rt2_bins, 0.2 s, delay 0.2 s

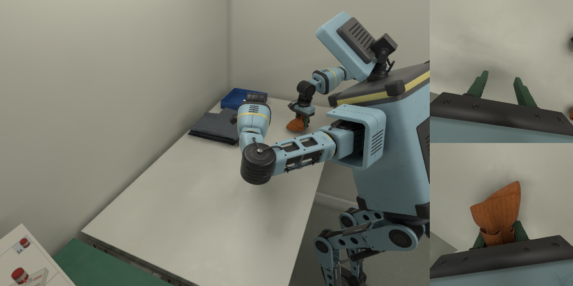R 488 -123 27, -1 -1 -100, 100 -1 -1, 38. L 382 359 146, 0 0 -100, 57 -82 0, 56. Base. Camera -305 1108 839, 65 -52 -55, -64 -77 -2

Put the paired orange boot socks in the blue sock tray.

0 128 128 138 128 128 128 169 128 128 128 128 128 128 125 128 128 128
